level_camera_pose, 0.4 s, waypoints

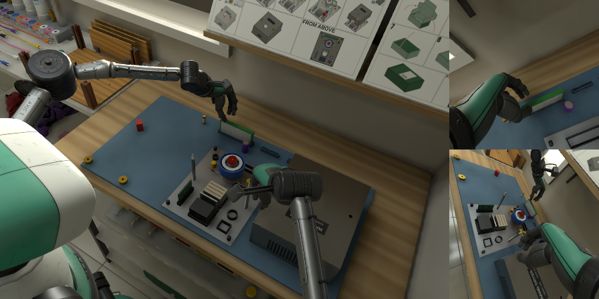R 106 643 420, 0 100 0, -17 0 99, 11, tips 15 34 125, 24 60 126, 6 60 125, -10 40 66, -21 39 59. L 37 719 788, 22 96 -15, -52 -1 -86, 24, tips 15 -27 124, 24 -66 126, 7 -66 125, -10 -40 66, -22 -39 60. Base. Camera 811, 3 75 66, 100 -4 0
R527661355500600500483500599011t500500500i500500500m500500500r500500500l500500500 L509680447522596485448499414024t500500500i500500500m500500500r500500500l500500500 B500500500

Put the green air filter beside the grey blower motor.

Rt500499499i500501500r500500499 L508686447522596485448499415024t500499500r499500500
